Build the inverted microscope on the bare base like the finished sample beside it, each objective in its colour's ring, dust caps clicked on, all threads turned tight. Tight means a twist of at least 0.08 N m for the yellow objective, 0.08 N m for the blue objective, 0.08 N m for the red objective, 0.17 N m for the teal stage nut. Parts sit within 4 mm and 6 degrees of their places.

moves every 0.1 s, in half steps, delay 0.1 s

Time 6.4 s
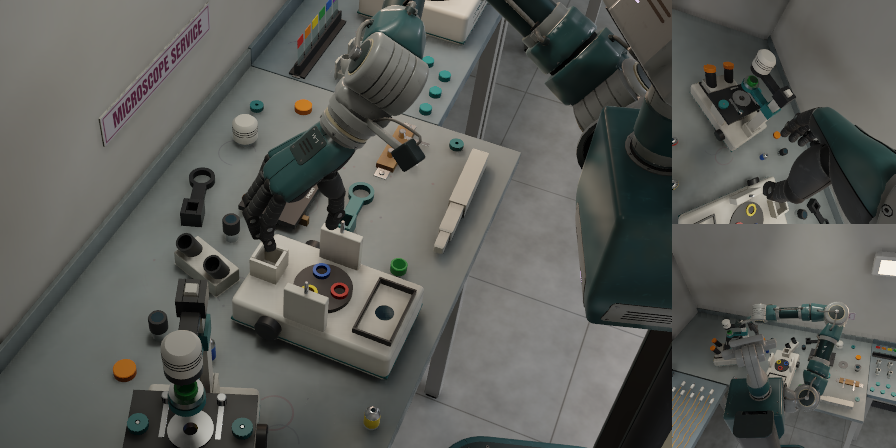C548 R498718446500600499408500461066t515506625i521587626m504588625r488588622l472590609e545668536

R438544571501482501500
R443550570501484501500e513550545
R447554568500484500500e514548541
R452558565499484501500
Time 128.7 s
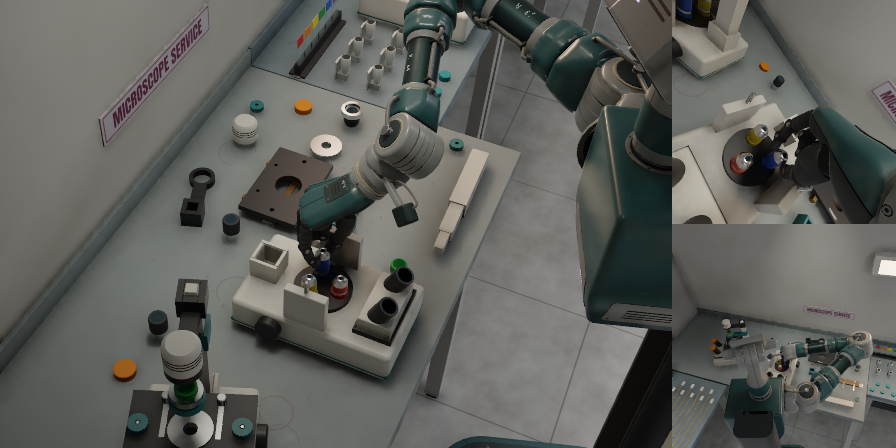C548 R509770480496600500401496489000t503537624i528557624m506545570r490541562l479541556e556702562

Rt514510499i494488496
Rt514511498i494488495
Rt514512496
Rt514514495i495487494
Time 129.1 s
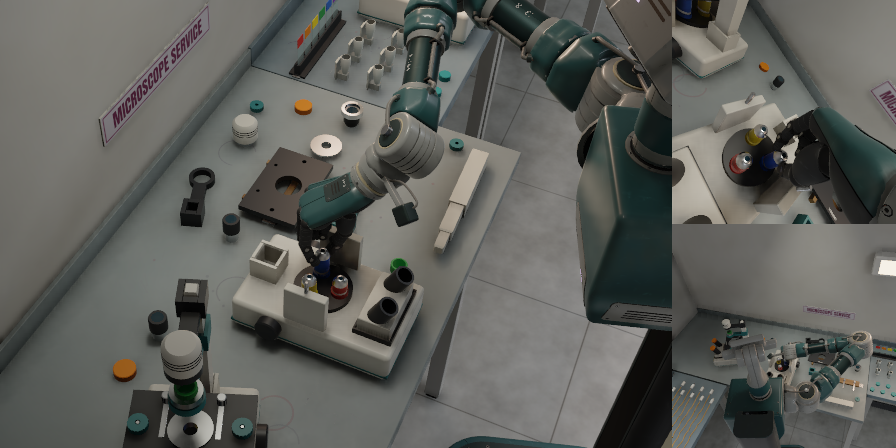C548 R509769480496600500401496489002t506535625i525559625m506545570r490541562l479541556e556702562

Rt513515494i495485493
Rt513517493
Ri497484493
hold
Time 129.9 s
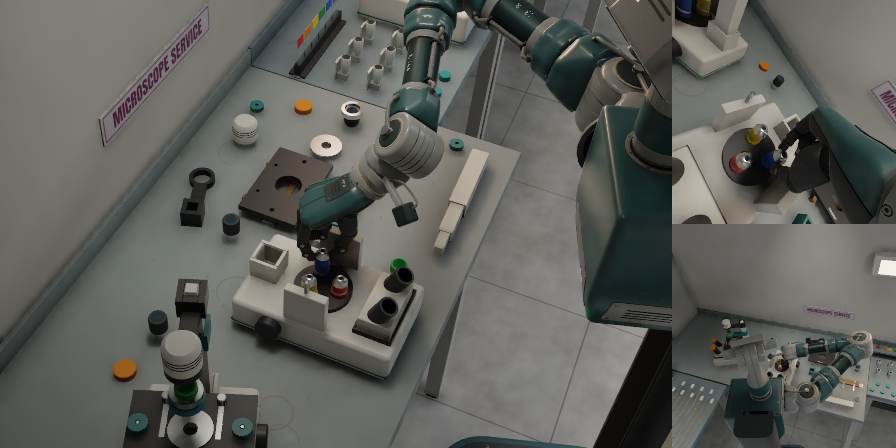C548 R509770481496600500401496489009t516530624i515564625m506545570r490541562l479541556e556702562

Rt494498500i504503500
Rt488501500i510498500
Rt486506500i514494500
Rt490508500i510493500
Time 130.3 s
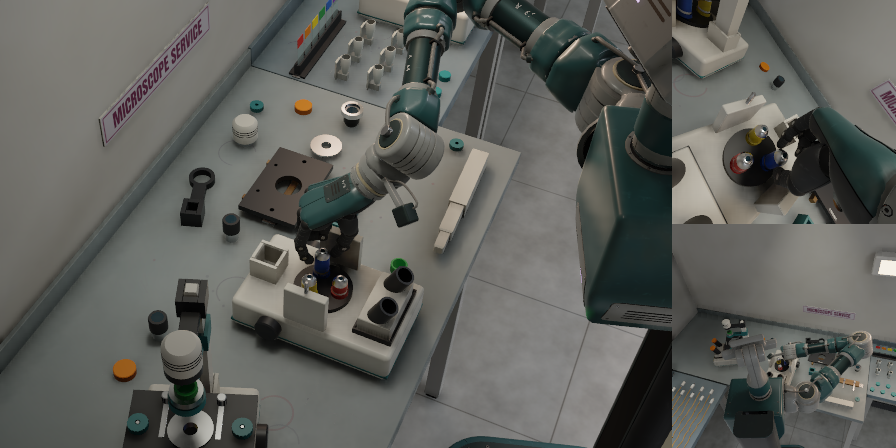C548 R509770480496600500401496489012t507528624i523566625m506545570r490541562l479541556e556702562

Rt499510500i502491499
Rt508514498i494486496
Rt513516497i492484494
Rt515510498i494488495
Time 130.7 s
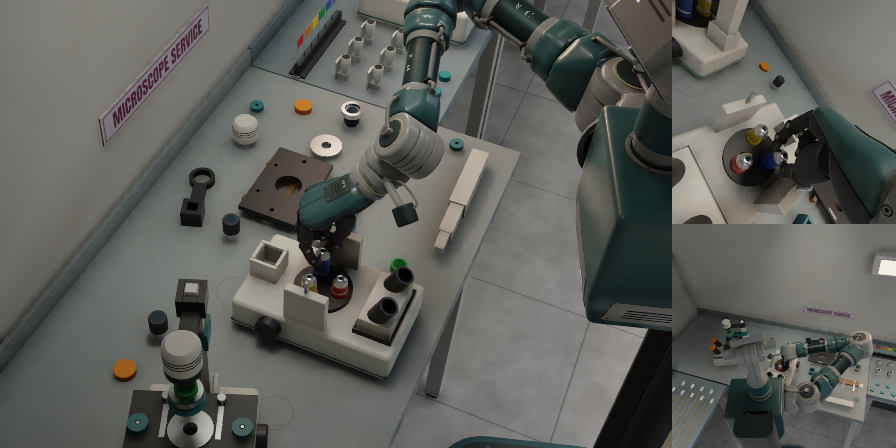C548 R509770480496600500401496489000t503537624i527557625m506545570r490541562l479541556e556702562

hold
Rt514511497i495488495
Rt514513495i495487494
Rt514515495i495486494
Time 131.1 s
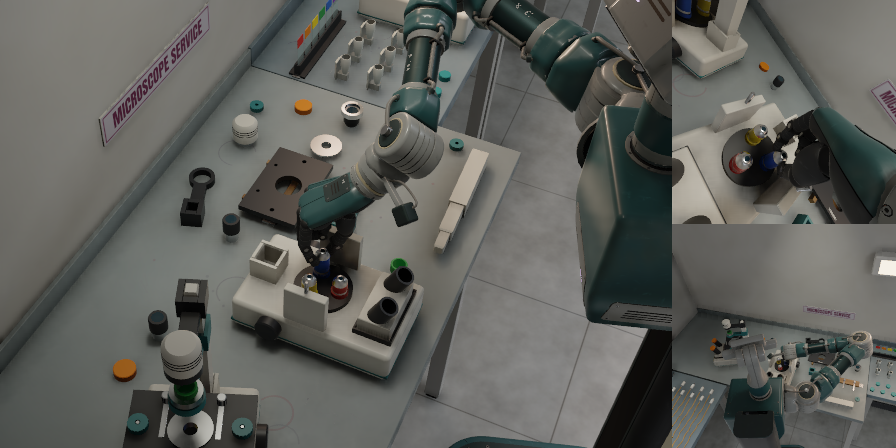C548 R509770480496600500401496489002t506534624i525559625m506545570r490541562l479541556e556702562

Rt513516494i495485494
Rt512518493i495484493
hold
Rt509520493i500483494
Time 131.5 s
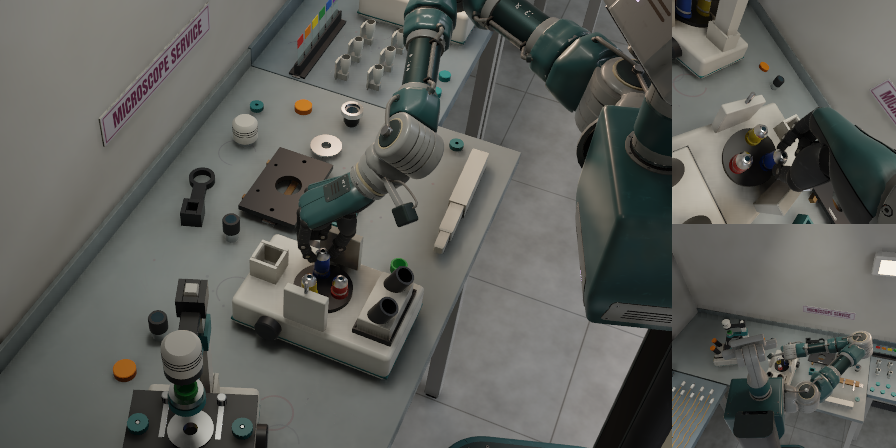C548 R509770480496600500401496489007t513531624i516562625m506545570r490541562l479541556e556702562

Rt503500499i500501500
Rt502497499i500504500
Rt501496500i499505500
Rt497497500i502503500
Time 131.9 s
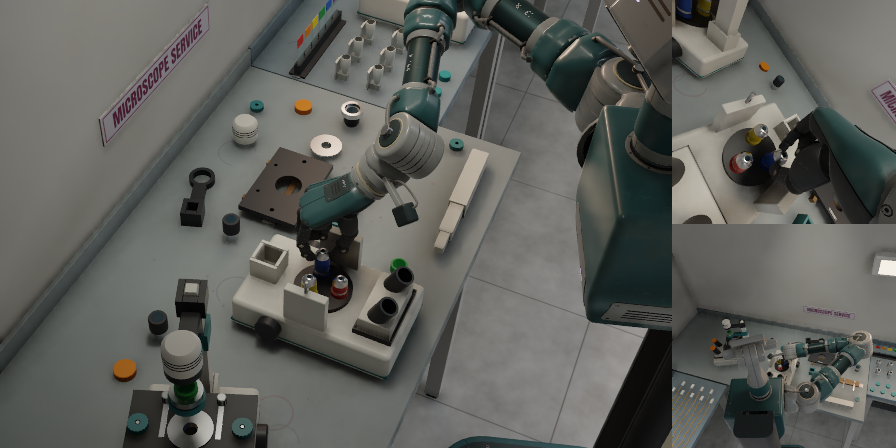C548 R509770480496600500401496489011t516529624i515565625m506545570r490541562l479541556e556702562

Rt490500500i508500500
Rt486504500i513496500
Rt487507500i512494500
Rt495509500i505492499
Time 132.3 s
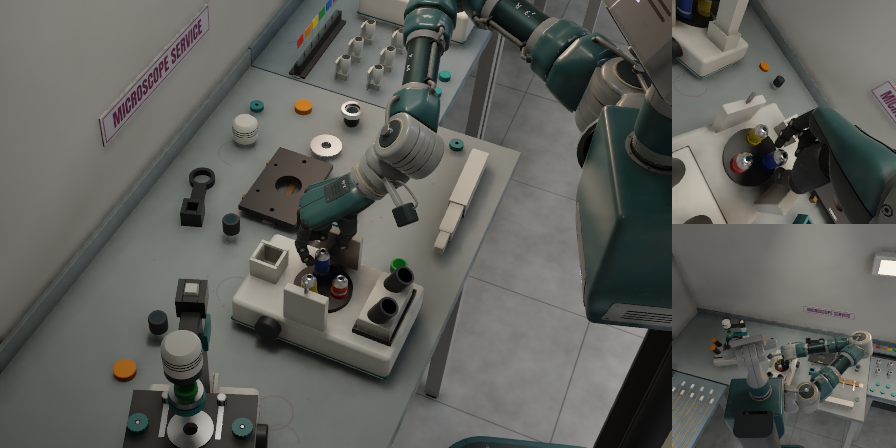C548 R509770480496600500401496489010t504529624i526564625m506545570r490541562l479541556e556702562

Rt505513499i497488497
Rt512516497i492484495
Rt515511498
Ri495488496
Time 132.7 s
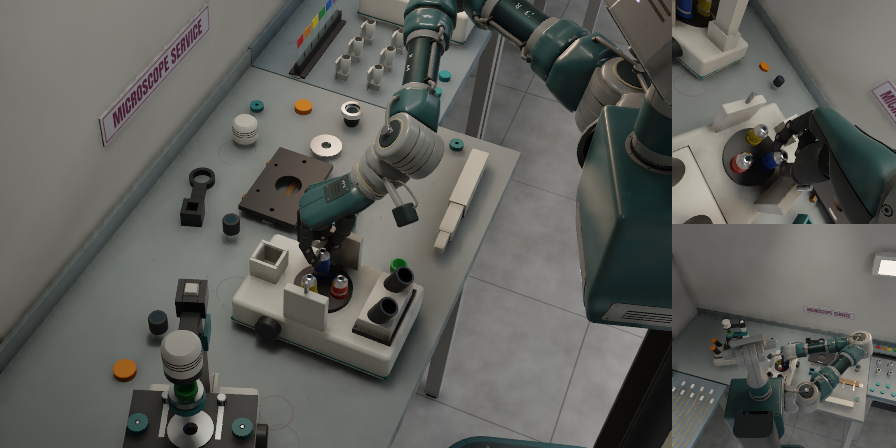C548 R509770480496600500401496489000t503537624i526557625m506545570r490541562l479541556e556702562

Rt514511497i495488495
Rt514513496i495487494
Rt514514494i495486493
Rt513516494i496485493
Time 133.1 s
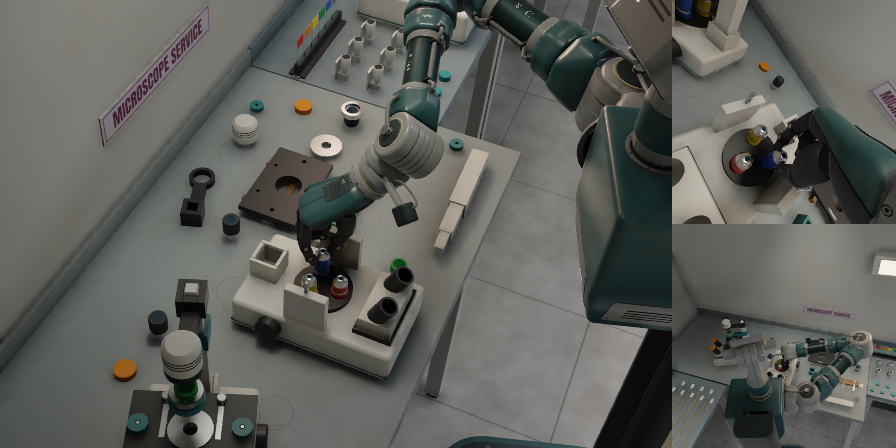C548 R509770480496600500401496489004t507534625i523560625m506545570r490541562l479541556e556702562

Rt512517493i496484493
Rt511519493
hold
Rt504500499i498501500
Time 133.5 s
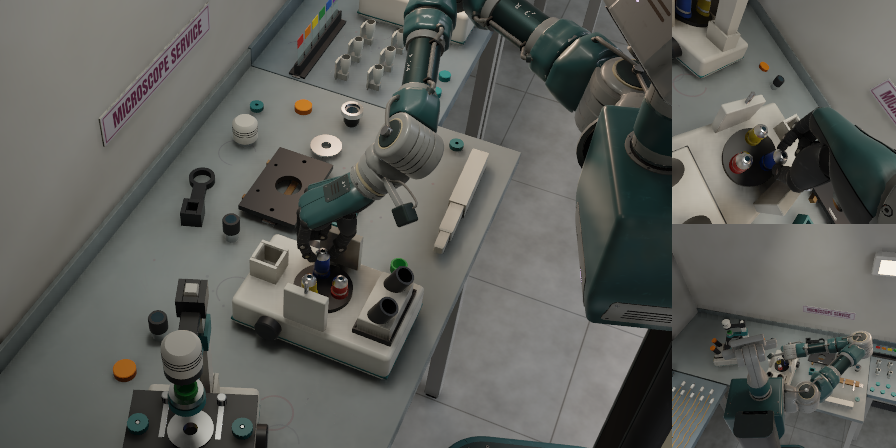C548 R509770481496600500401496489007t513531624i517562625m506545570r490541562l479541556e556702562

Rt503498499i498503500
Rt503496500i498505500
Rt500497500i500504500
Rt493499500i506502500
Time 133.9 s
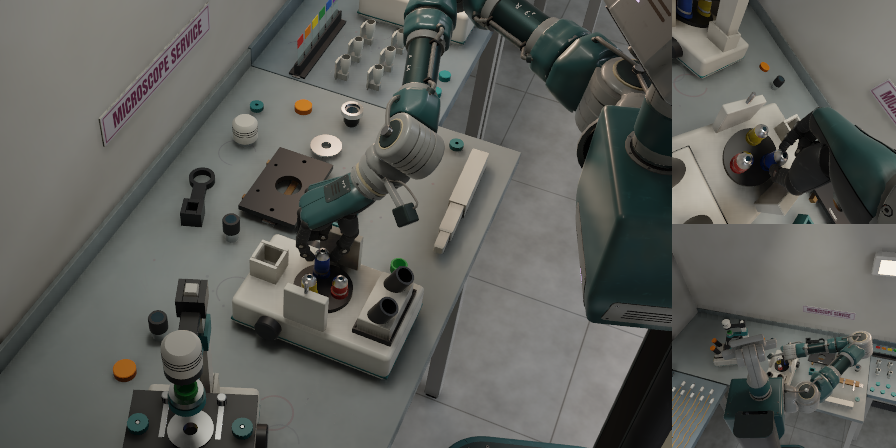C548 R509770480496600500401496489012t516528624i515566625m506545570r490541562l479541556e556702562

Rt487503500i511497500
Rt486506500i513494500
Rt492508500i508493500
Rt501511499i500490498
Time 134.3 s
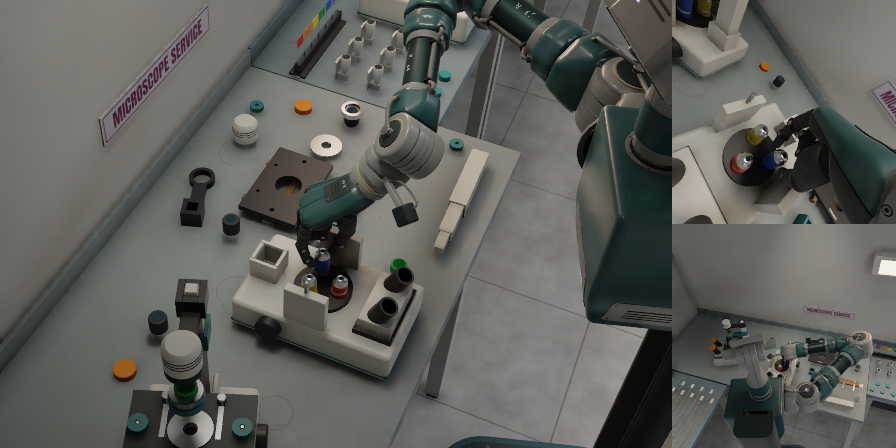C548 R509770480496600500401496489008t502531624i528563625m506545570r490541562l479541556e556702562

Rt510515498i494485496
Rt513516497i493484494
Rt514510498i494488495
Rt514510497
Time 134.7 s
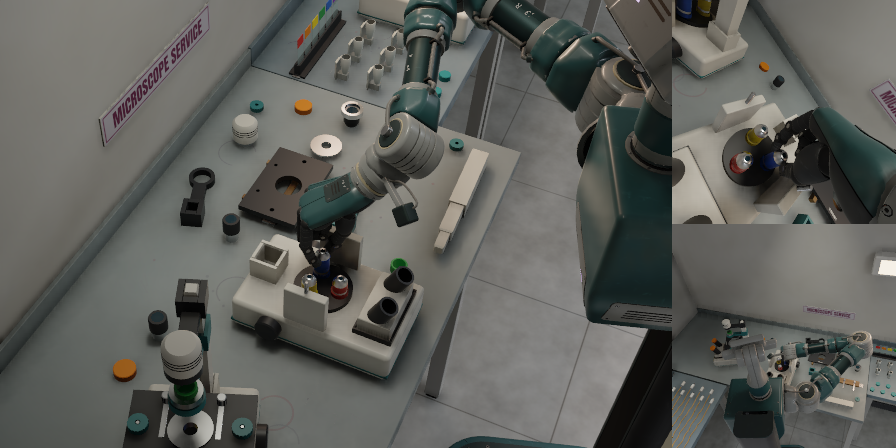C548 R509770480496600500401496489000t504537624i527557625m506545570r490541562l479541556e556702562

Rt514511496i494488494
Rt514514495
Ri495486494
Rt513517494i496485494
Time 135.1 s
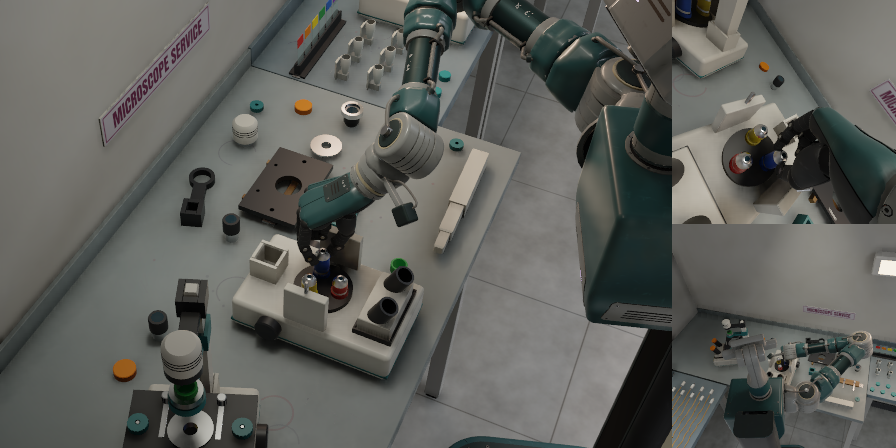C548 R509770481496600500401496489004t508533624i523560625m506545570r490541562l479541556e556702562

Rt512518493i496484493
hold
hold
Rt503499499i499502500
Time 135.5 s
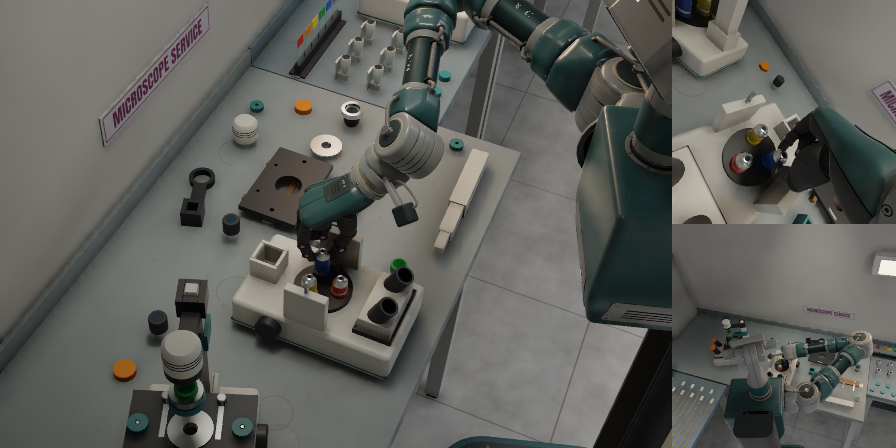C548 R509770481496600500401496489007t514531624i516562625m506545570r490541562l479541556e556702562

Rt502496499i499505500
Rt501496500i499505500
Rt496498500i503503500
R501500499t489501500i509499500
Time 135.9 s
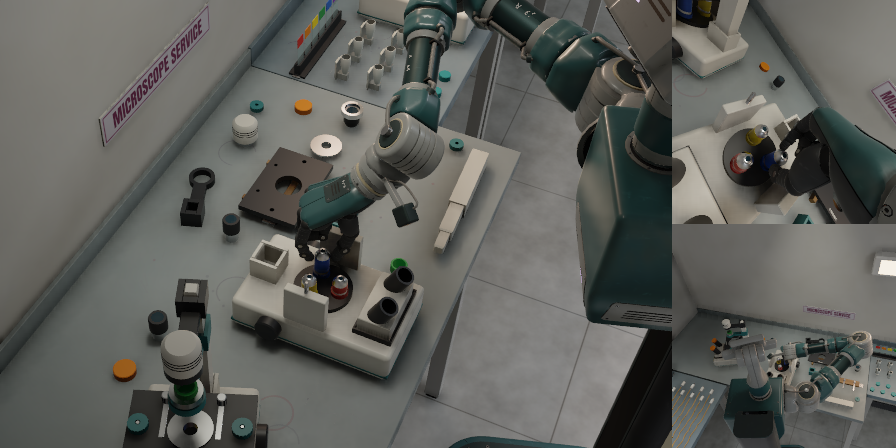C548 R509770480496600500401496489013t516528624i515567625m506545570r490541562l479541556e556702562

Rt486505500i513495500
Rt488507500i511493500
Rt497509500i504492499
Rt507513499i496487497
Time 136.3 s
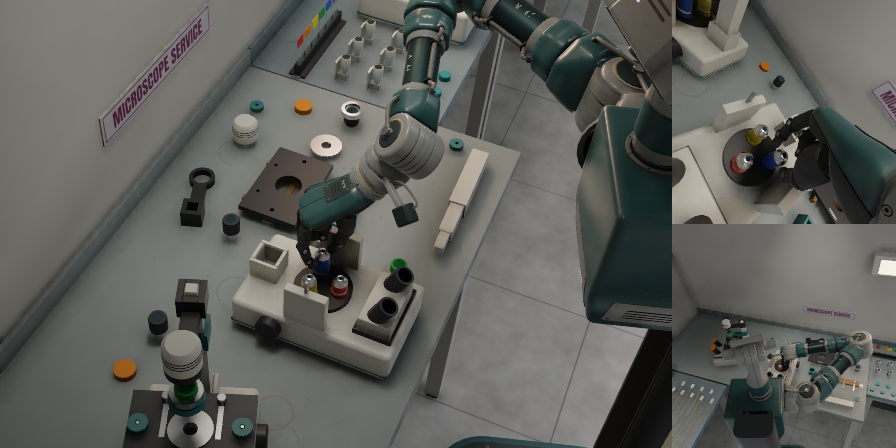C548 R509770480496600500401496489005t501533624i529561625m506545570r490541562l479541556e556703562

Rt513516497i492484495
Rt515511498i494488496
hold
Rt514511497i495488495
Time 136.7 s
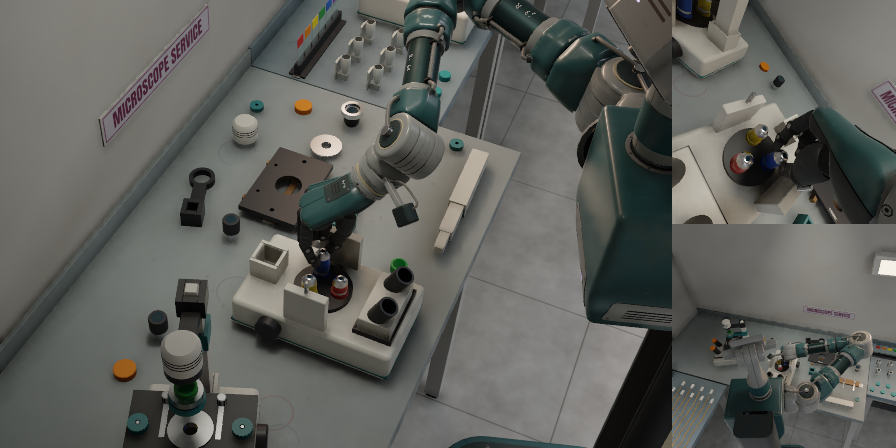C548 R509770480496600500401496489000t505536624i526558625m506545570r490541562l479541556e556702562

Rt513513496i494487494
Rt513515494i494486493
Rt513516494i495485493
Rt513518493
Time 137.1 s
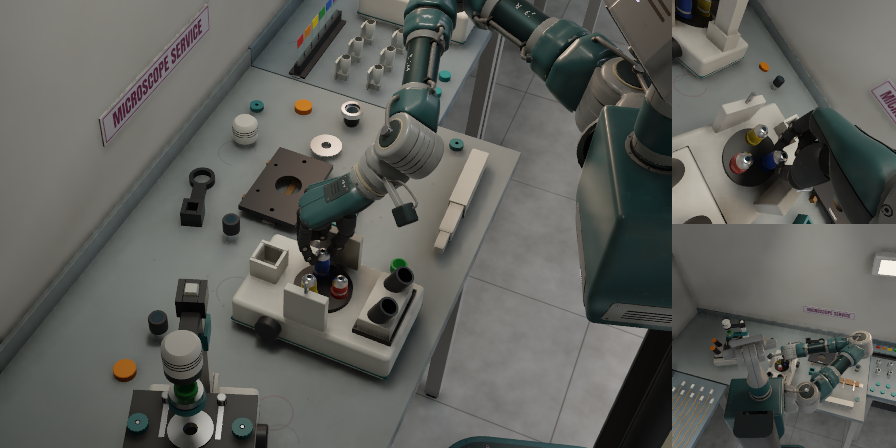C548 R509770480496600500401496489005t509533624i521560625m506545570r490541562l479541556e556702562

Ri498483494
hold
Rt503500499i498501500
Rt502497499i500504500
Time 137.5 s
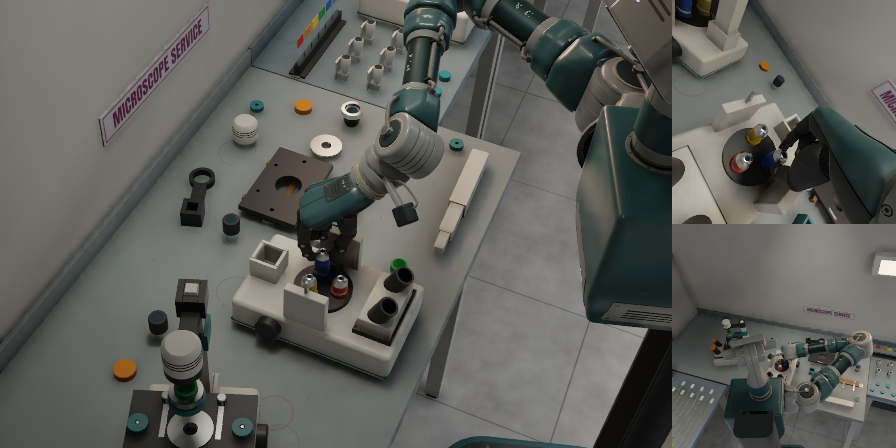C548 R509770481496600500401496489007t516531624i515562625m506544570r490541562l479541556e556702562

Rt501496499i499505499
Rt498497500i501503500
Rt492499500i507501500
Rt486504500i512497500
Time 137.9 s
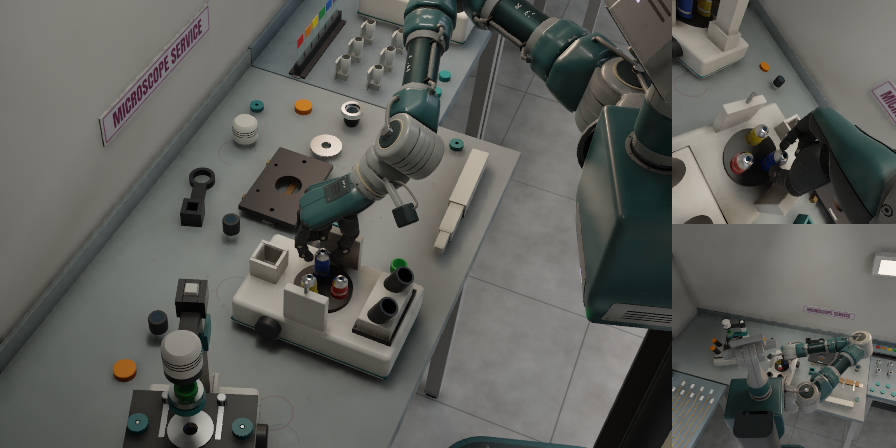C548 R509770480496600500401496489014t515527624i516567625m506545570r490541562l479541556e556703562

Rt486507500i513494500
Rt493508500i507492500
Rt504511499i499489498
Rt511515498i493484495
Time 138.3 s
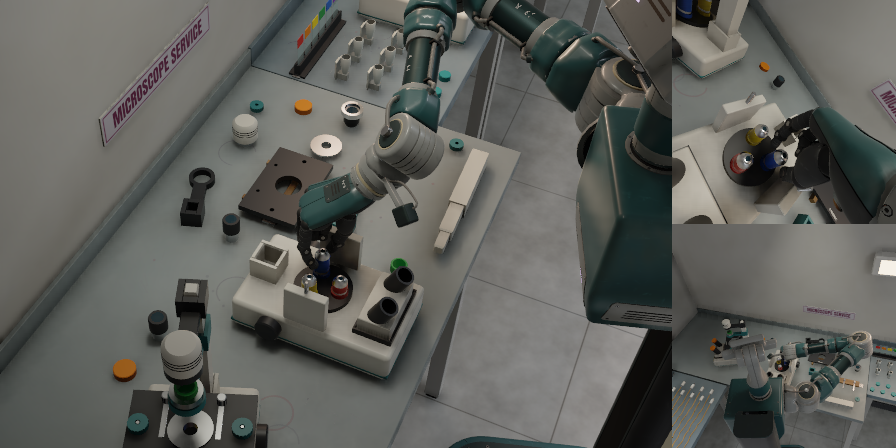C548 R509770480496600500401496489003t501534624i530560625m506545570r490541562l479541556e556703562

Rt513516497i493484494
Rt514511498i494488495
Rt514511497
Rt514512496i493488494
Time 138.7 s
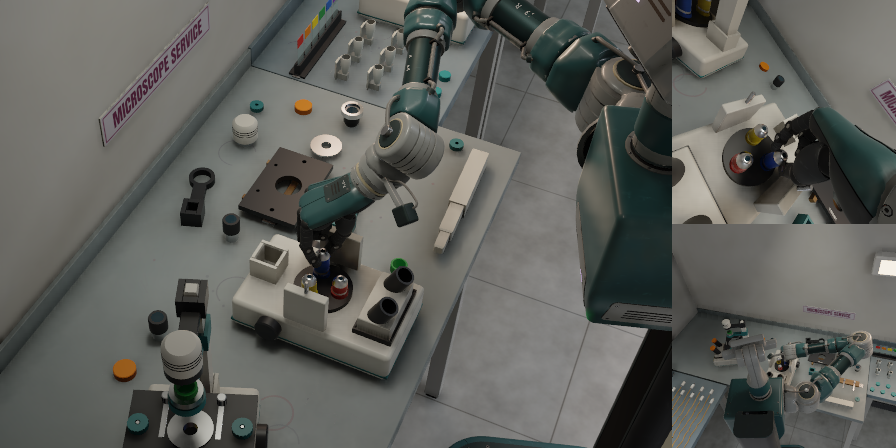C548 R509770480496600500401496489000t505536624i527557625m506545570r490541562l479541556e556702562

Rt514513495
Rt514515494i495486493
Ri496485493
Rt512518493i496484493
